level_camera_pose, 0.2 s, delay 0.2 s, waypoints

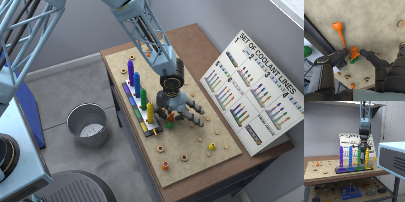R 81 917 538, 5 100 0, 99 -5 -16, 32, tips 0 -29 176, 30 124 157, 0 26 178, -30 124 157. Base. Camera 957, 0 83 56, 100 0 0
R520729385505600500599495484032t500500500i500500500m500500500r500500500 B500500500

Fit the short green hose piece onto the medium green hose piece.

R520729385505600500599495484030t500502500
